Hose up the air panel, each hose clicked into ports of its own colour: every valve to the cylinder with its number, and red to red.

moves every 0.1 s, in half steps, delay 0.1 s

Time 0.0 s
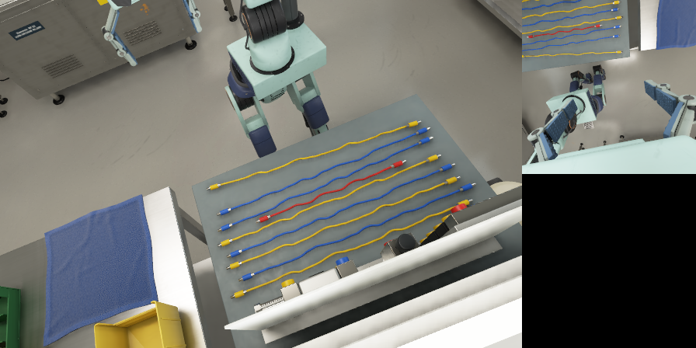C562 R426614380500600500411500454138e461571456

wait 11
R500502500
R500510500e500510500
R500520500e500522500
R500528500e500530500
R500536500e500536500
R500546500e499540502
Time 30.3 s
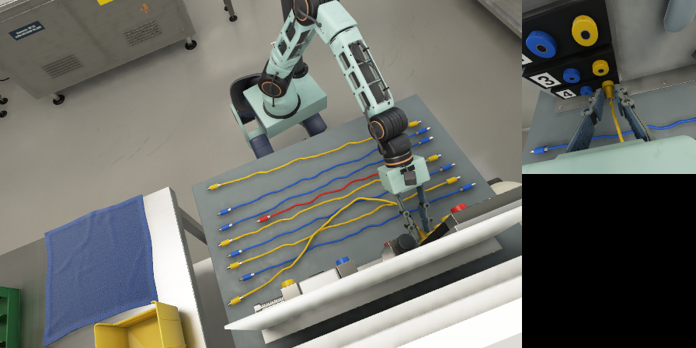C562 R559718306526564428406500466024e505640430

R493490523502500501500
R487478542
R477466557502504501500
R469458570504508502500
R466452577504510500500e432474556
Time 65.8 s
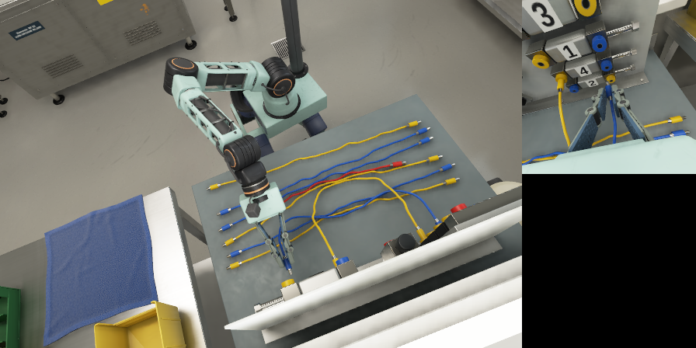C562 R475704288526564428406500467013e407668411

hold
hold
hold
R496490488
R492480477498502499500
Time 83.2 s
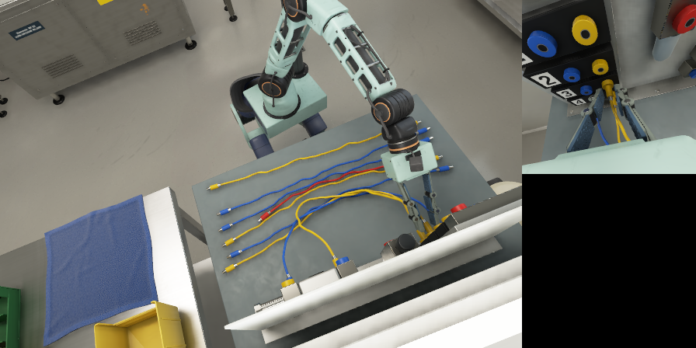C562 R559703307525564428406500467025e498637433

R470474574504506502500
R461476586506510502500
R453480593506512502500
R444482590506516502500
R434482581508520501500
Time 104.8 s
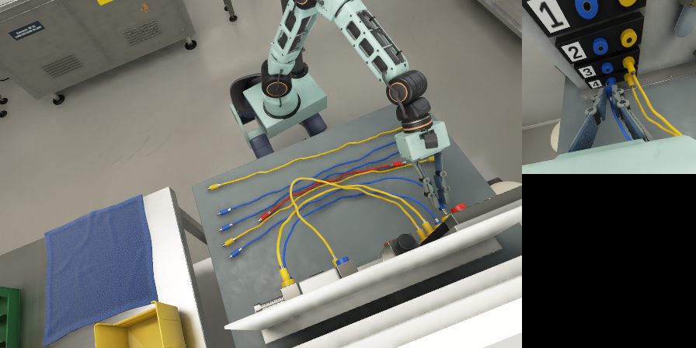C562 R569705321526564428406500466013e505638443

R498490484
R497482471
R499488471503500499500
R505496478
R506500481
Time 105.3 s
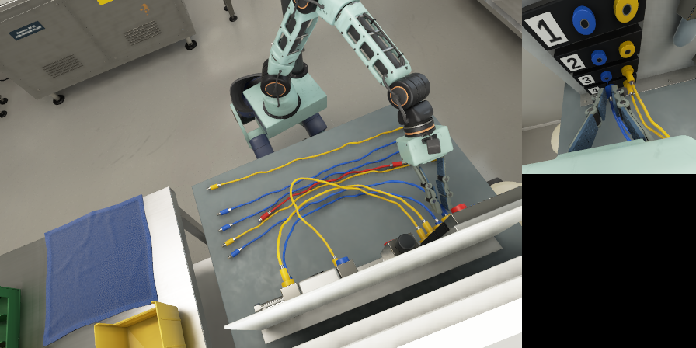C562 R569703315526565428406500467013e505639439

R506500485
R505498487498500499500
R503498486
R505498483496500498500
R505498478
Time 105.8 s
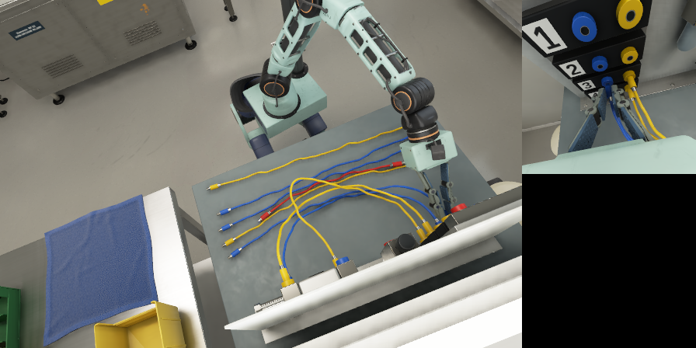C562 R570703312526565428406500467013e507640436

R505498476494502498500
R506498470
R507498466492500499500
R505496467
hold
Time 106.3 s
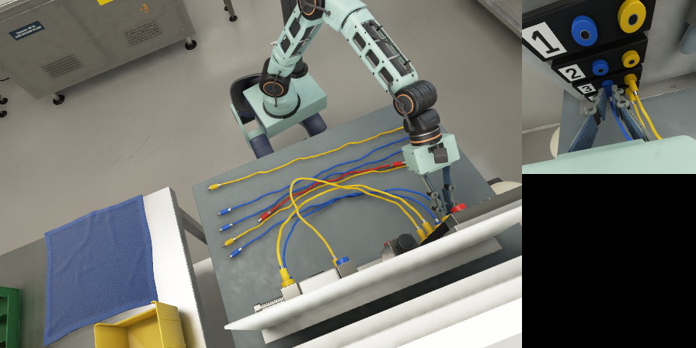C562 R571703310525565428406500467013e509641434

R505496467
hold
R505496467491502496500
hold
hold
R504498480494500498500
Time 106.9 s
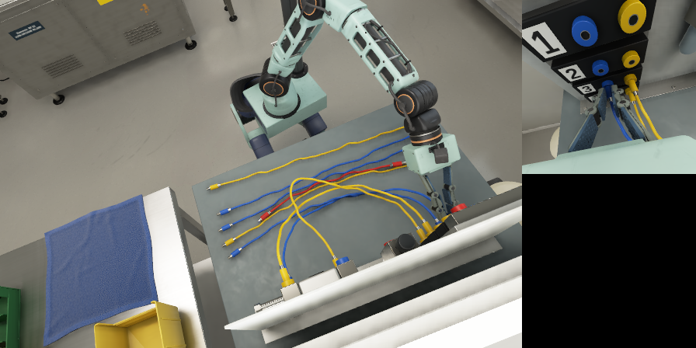C562 R571703310525565428405500467013e509642434

R502498490496498498500
R501500498500498500500
R498500504
R498500504
R498500504502500501500
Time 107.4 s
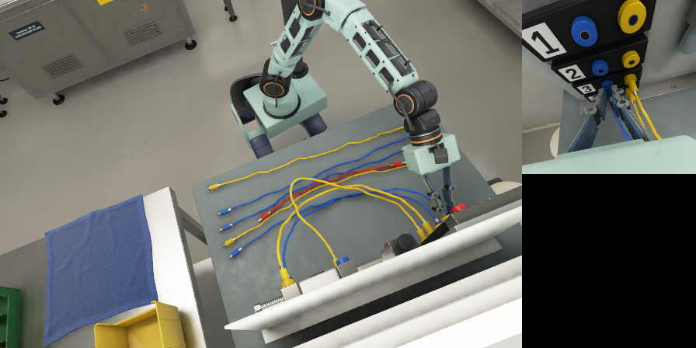C562 R571703310525565428406500467013e509641435

hold
hold
R500500500500500500500
hold
hold
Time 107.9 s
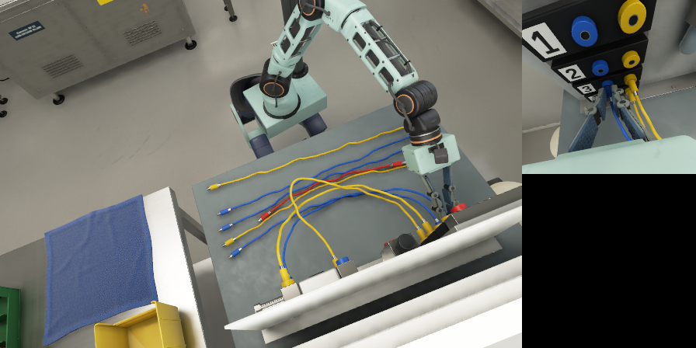C562 R571703310525565428406500467013e509641434

hold
R499500502500500500512
hold
hold
R500498500
hold
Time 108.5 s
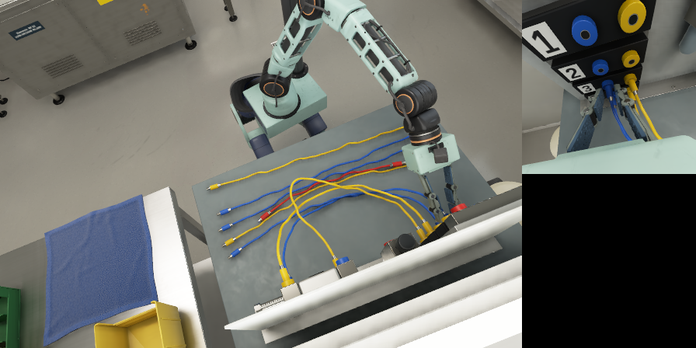C562 R571703310525565428406500467025e509641435

R496492516
R489482537502500501500
R478476560502502501500
R469476576502506501500
R463476586504512502500
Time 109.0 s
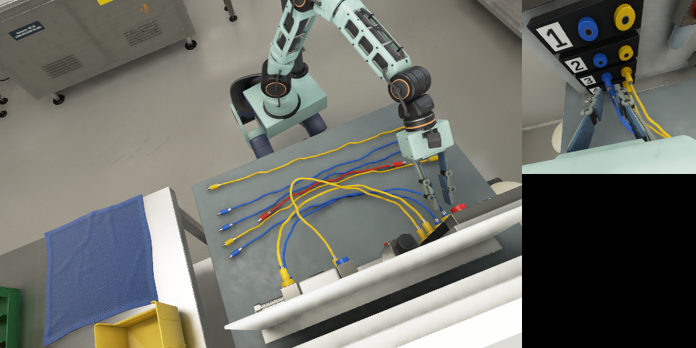C562 R568699320525565428405500468025e503638440

R456480592506516502500e414474532
R447484588507518503500e385474496
R435484579507522503500
R419488560506526500500
R404494539506530500500
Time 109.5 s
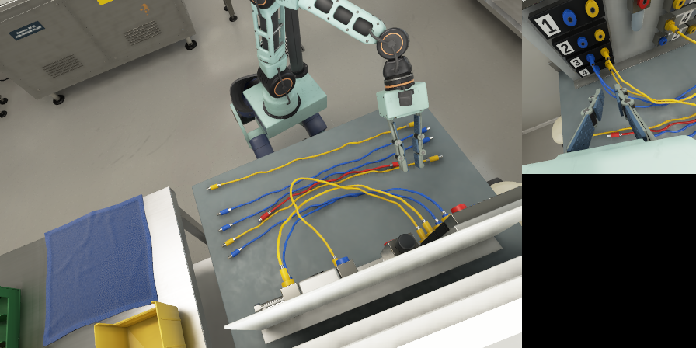C562 R554694344513569429402500483025e476631444

R391498512508534501500
R394504489507534503500e457506483
R395510472506534502500e472504489
R393512465506534500500e480504496
R396512464506532500500e487502501
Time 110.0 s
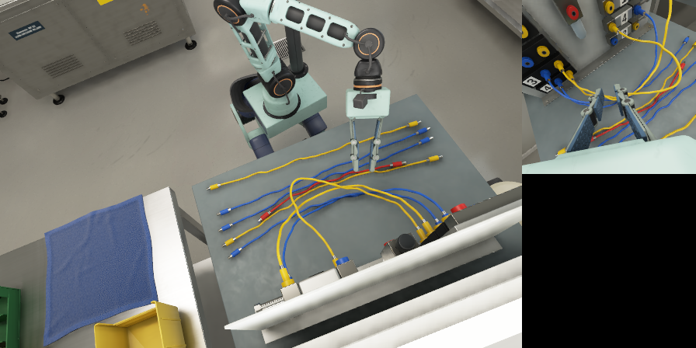C562 R525695343492573432401500513025e456633435

R397510462506532500500e490502503
R398510463504532500500e498500504
R398512463504532500500e505498504
R398512463505530498500e512496503
R399514461505530498500e521496502
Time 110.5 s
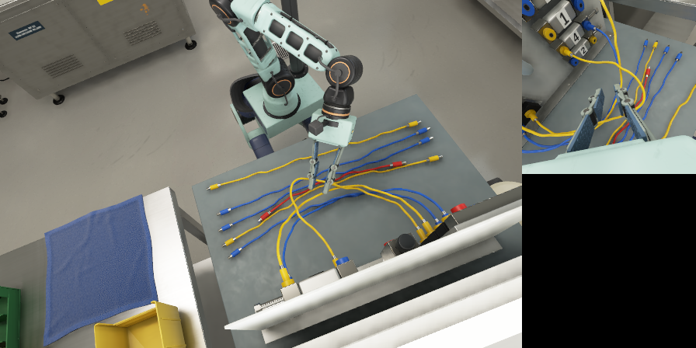C562 R497698332473577442409500542025e454633435

R402516460505530498500e533496498
R406518460505528498500e515502480
R403520458503530497500e477512452
R406526455503528497500e454522434
R409532452503526497500
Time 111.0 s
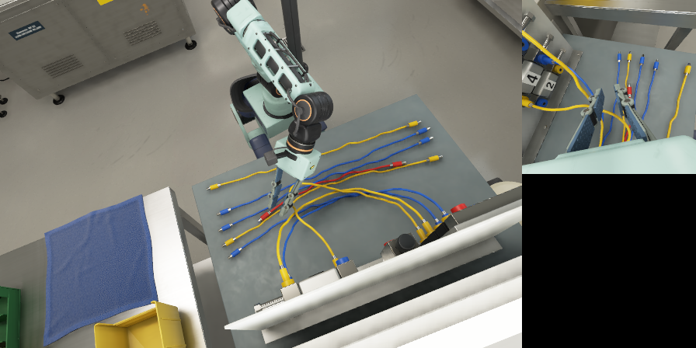C562 R469703321461581456425500566025e455634430

R412538451503526497500
R413544447503528497500
R420546446504530495500
R435540454503530497500
R447532461501530498500
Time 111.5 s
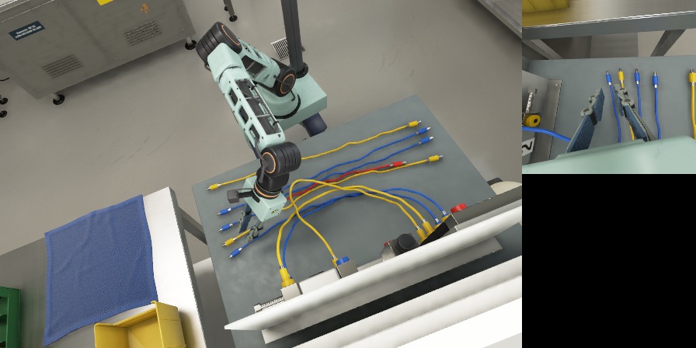C562 R446713307455584471445499583025e443644409

R466520473498526499500
R477516482500524500500
R487510488499518502500
R493506491499514502500
R495502496500510500500
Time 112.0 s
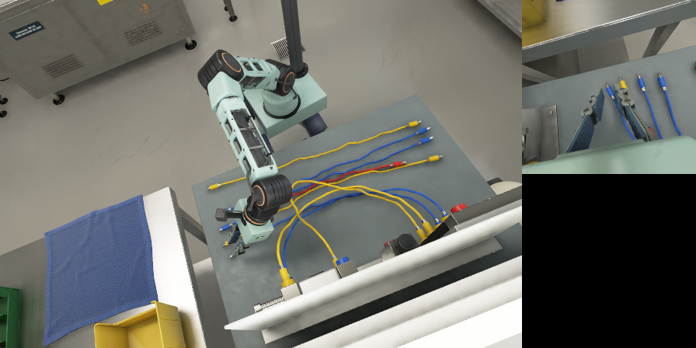C562 R438719300450585482465499594025e442654395

hold
hold
hold
hold
R500504500496494505500
R500508500494490509500
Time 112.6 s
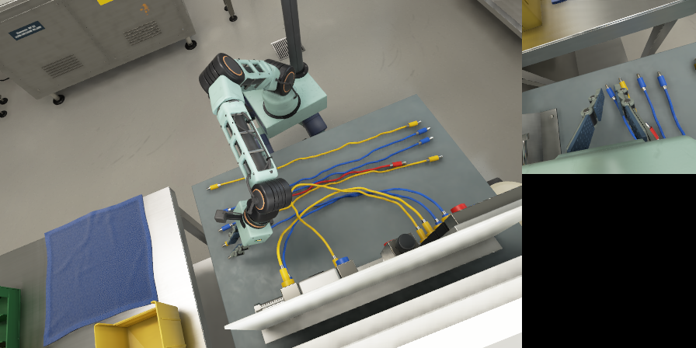C562 R438719300450585484468499595025e442655393

R500510500495484513500
R500514500493480517500
R501518503491478518500
R501520503489478517500
R499522502490482515500
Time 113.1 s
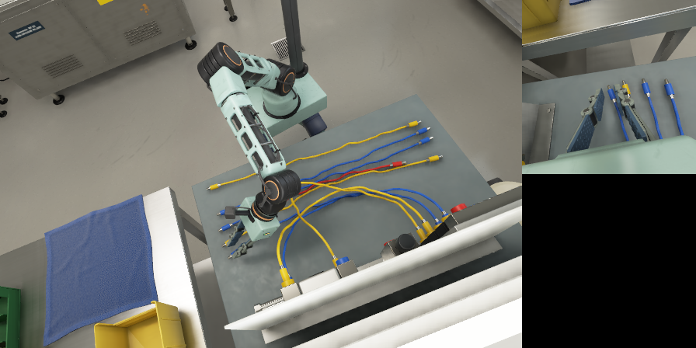C562 R438722300443576470453500588025e443650399

R499524502492484514500
R499526502493488512500
R500526500492494510500
R502520501496498505500
R502516501498498504500e508500497
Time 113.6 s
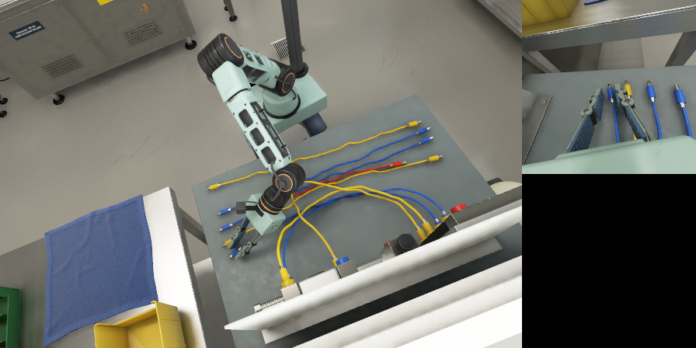C562 R438729301438565456442500582025e443648402

hold
hold
hold
R500500500500500500475
hold
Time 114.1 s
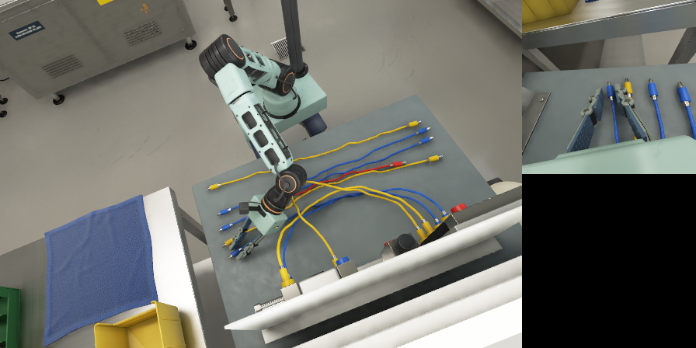C562 R438731301438564455442500581025e444648402

hold
hold
hold
hold
hold
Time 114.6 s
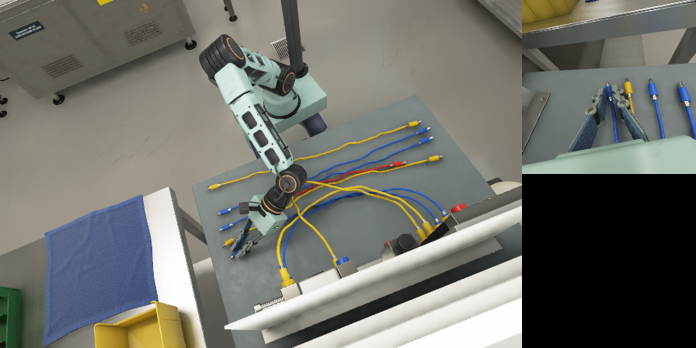C562 R438731301438564455442500581013e444648402

hold
hold
Re481510494
Re469518492
R498498499e473516493
R500482500
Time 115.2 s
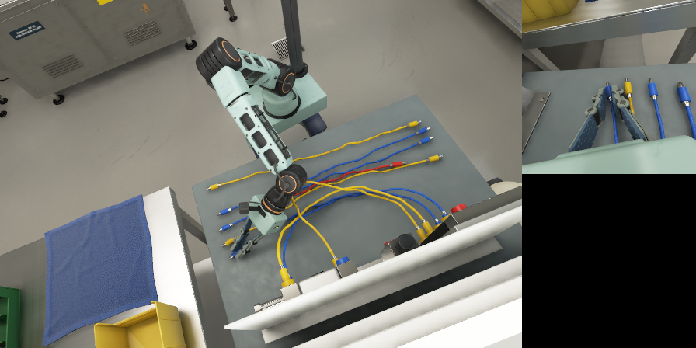C562 R438731301438564455442500581013e441650401

R502464501
R512444507500494500500
R524430514500486500500
R540424525500476500500
R550426531500466500500
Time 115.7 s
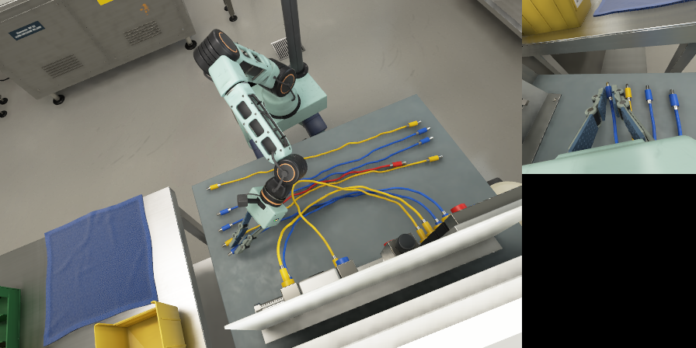C562 R441720302440564452437500578013e441646408

R554434533500466500500
R553442530501468498500
R550446527501468498500e513478581
R545450527500470500500e474496559
R545448527500470500500e440510540
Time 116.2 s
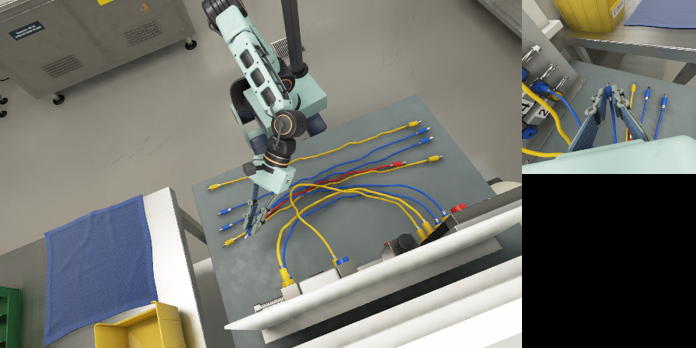C562 R455702311458564435416500555013e448635433

R549442529500468500500e421522528
R552434532500466500500e416530522
R552434532500464500500e423534514
R555436529500464500500e433532505
R556442521501464498500
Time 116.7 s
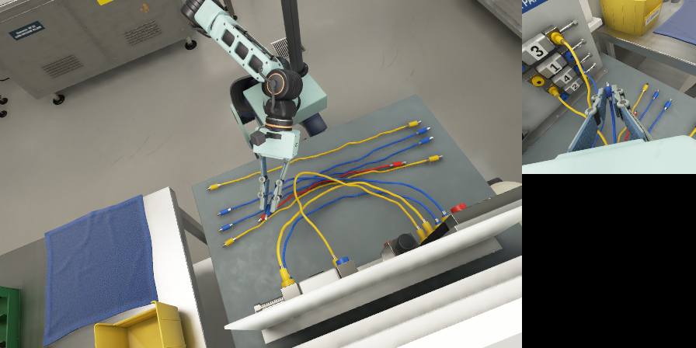C562 R469686319480563425403499525013e429640441

R558452506503464499500
R561464488502464501500
R566474466500464500500e486518449
R566490445501466498500e496518431
R562500432501468498500e505516424
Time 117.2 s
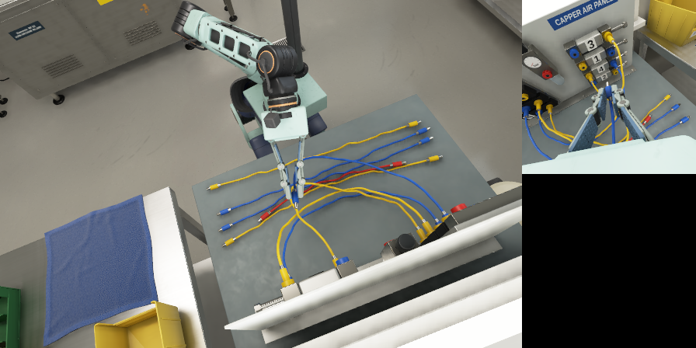C562 R486674319506564424400499491013e421646434

R558504433498472499500e510516428
R547506437498478499500e512518434
R535506445498486499500e514516443
R526504457498492499500
R515502467498496499500
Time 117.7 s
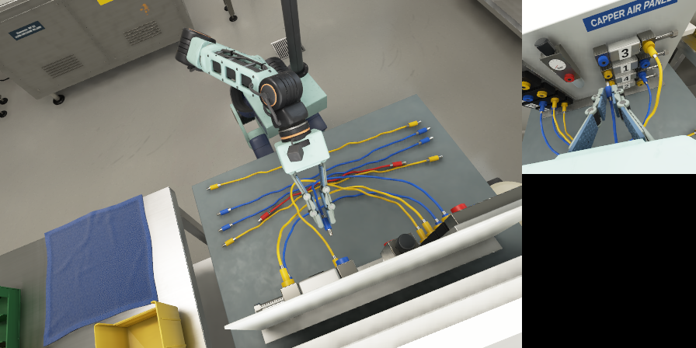C562 R501674302524564427405500468013e425650415

R506500479
hold
R501500498
hold
hold
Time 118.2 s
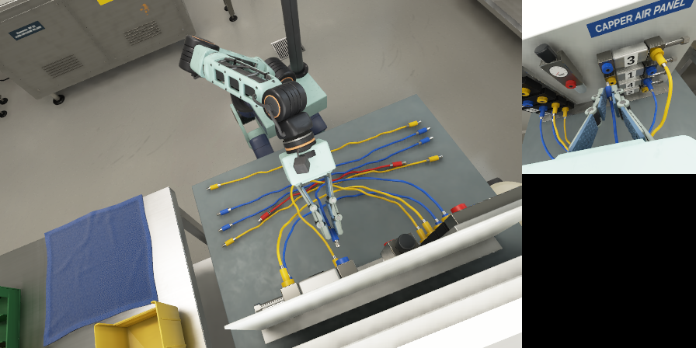C562 R503674297526564427406500466013e427651411

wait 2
R496492488
R493484474
R499488470
R505496476
R507498483
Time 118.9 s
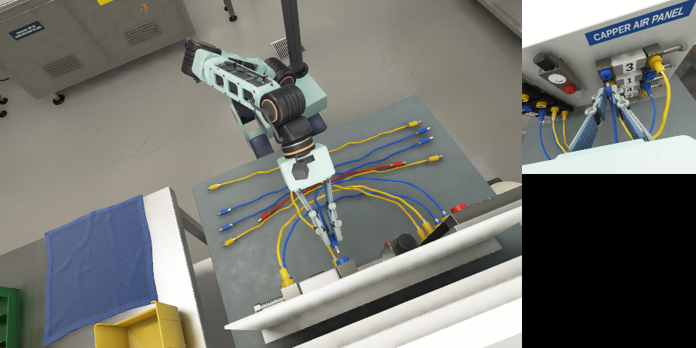C562 R503672293526564428406500466013e429652407

R504500484
R505500487498500499500
R503500486
R507500483498500499500
R508502480496500498500
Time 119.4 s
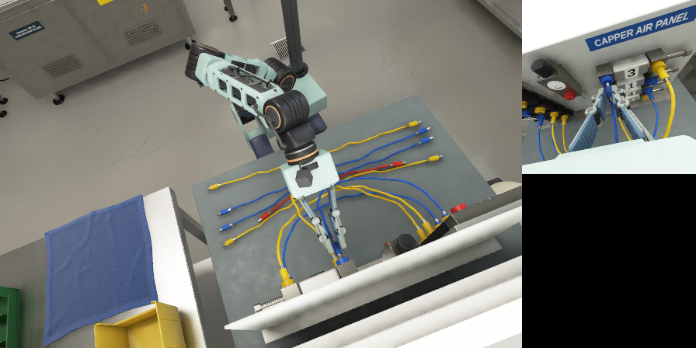C562 R504672289526564427406500466013e431652404

R509502473
R509502473494498498500
R511504468
R512504464493500497500
hold
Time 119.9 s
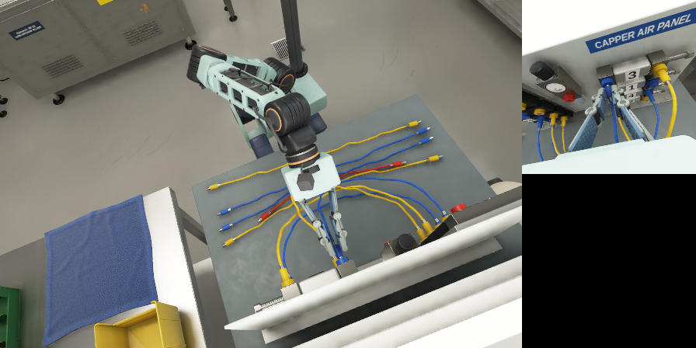C562 R504672288526564427406499466013e433653402

hold
hold
R511504474493500495500
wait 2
R507504483494498498500
R504502491498498499500
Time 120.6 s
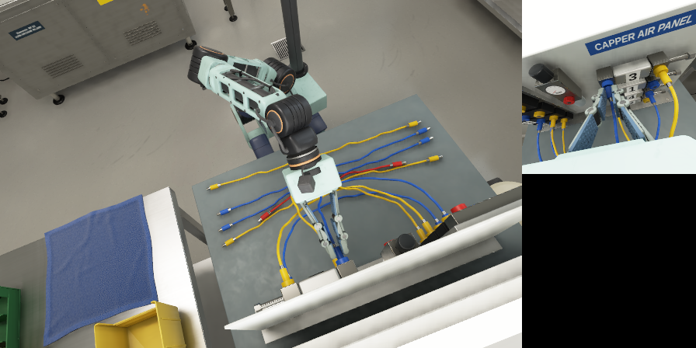C562 R505671287526563427406500467013e433653402

R503502499
R501502503500500500500
R500502504
hold
hold
R500500500500500500500
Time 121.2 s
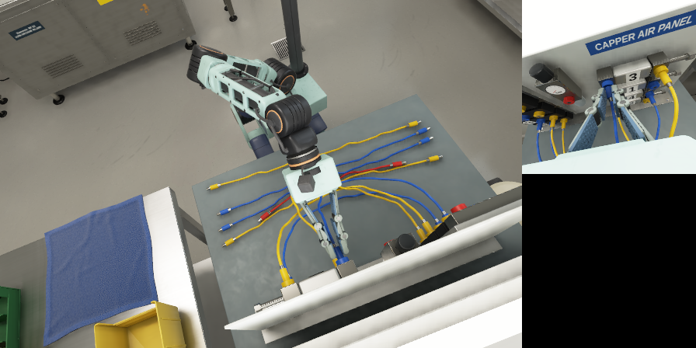C562 R505671287526563427406500467013e432653403

hold
hold
hold
R499500502500500500511
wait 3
R497496507
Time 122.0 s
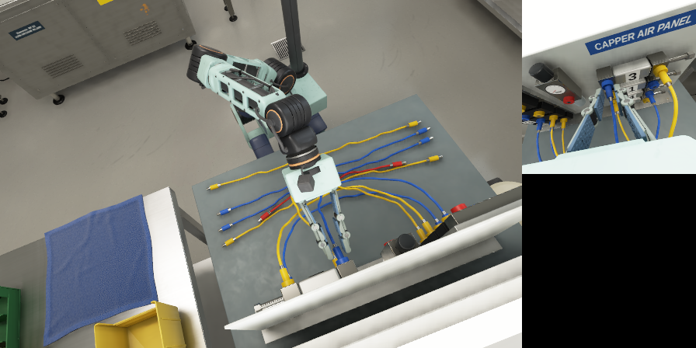C562 R505672287526563427406500467024e432653403

R492486525502500501500
R485478548504498502500
R478476571504494500500
R473480588504490500500e450500555
R473484599506486502500e441510554
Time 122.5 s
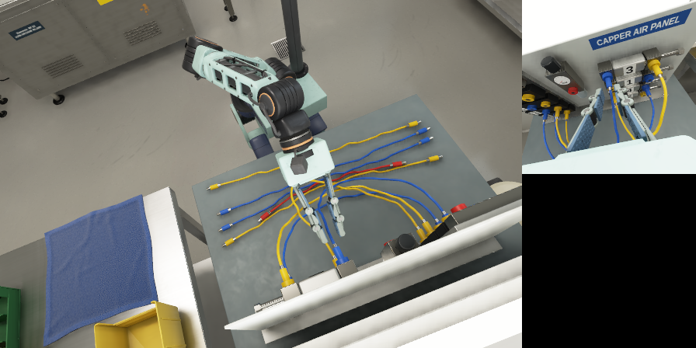C562 R502668297527564428406500465024e428650411

R479492604507482503500e443518546
R490498610509476504500e444526538
R507506604511470505500e453530520
R529516587511466505500e467530497
R549526570509464504500e481526477
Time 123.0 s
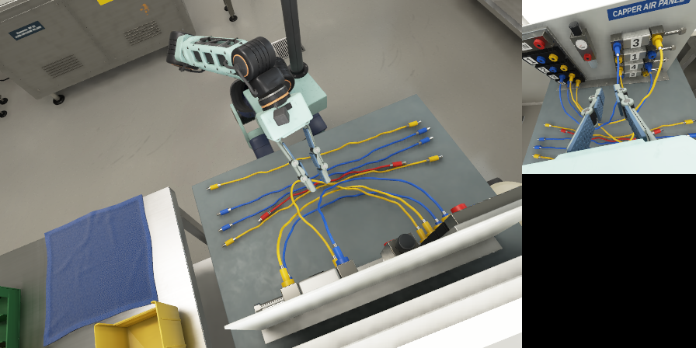C562 R498666325538569438415500448024e413655422

R564532554509462506500e494524461
R572536540507462505500e508520449
R577540534507460505500e515518441
R579540528507460505500e523516438
R582538527505462504500e531516435
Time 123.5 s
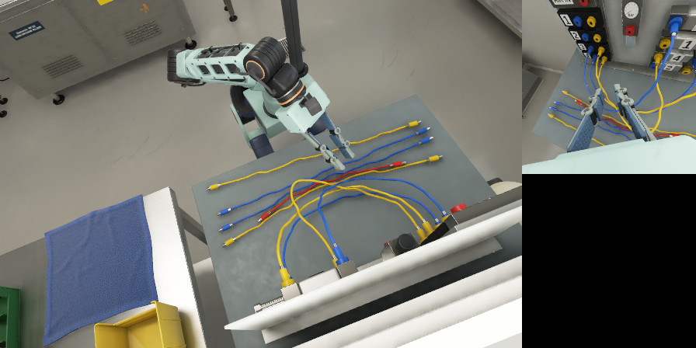C562 R515675340553574459438500422024e412661412

R581538529505464504500e535518436
R579540528502464505500e541516437
R582542527502462505500
R582544527502462505500
R581544529502464505500
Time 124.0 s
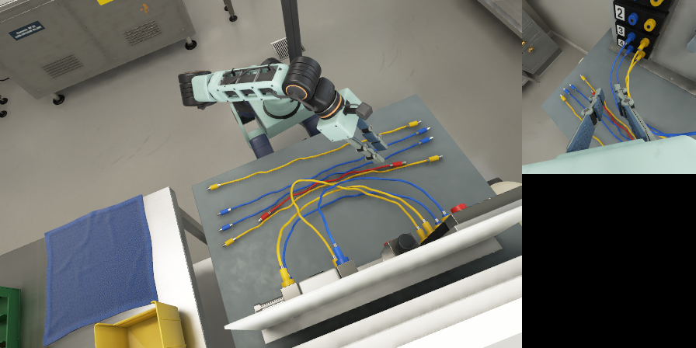C562 R538686347559579482470501405024e423666395

R583544529502464505500e565522440
R583548529500464506500e572526441
R585552530500462506500e579526444
R584554532500464506500e581526451
R577554527498468504500
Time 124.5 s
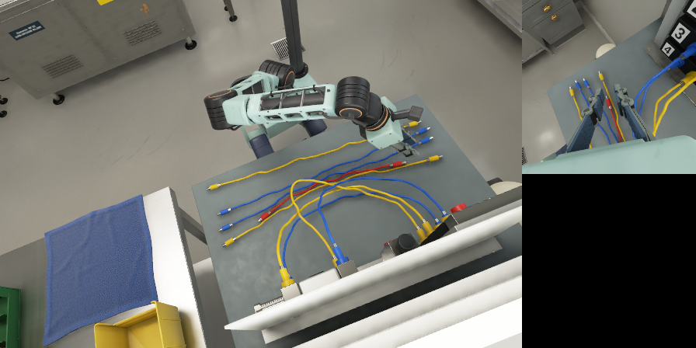C562 R561699356556583504505501400024e442671378

R568550523498470504500
R554548520498476504500
R543546515499482502500
R526536511498488499500
R515528506498492499500
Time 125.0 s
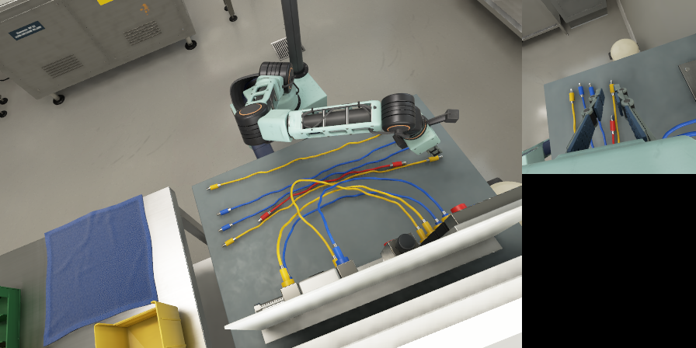C562 R578713362550585518531502405024e461678370

R506514502
hold
hold
hold
hold
R500506500502504494500
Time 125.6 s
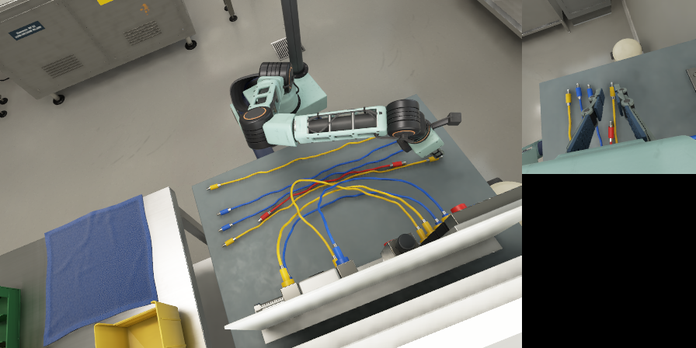C562 R580716363550585519534501406024e462680369

R502516501505508487500
R501524498506512481500
R503528499505514476500
R500530500506514474500
R500534500506512474500e442524504
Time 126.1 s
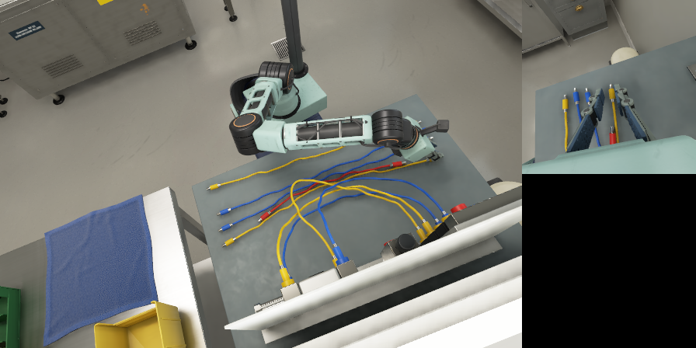C562 R580721363562577517526500404024e452685368

R500532500504508480500e457504511
R499528502503504486500e473500508
R500524500503502493500e481506503
R498518499502500496500e492510499
hold
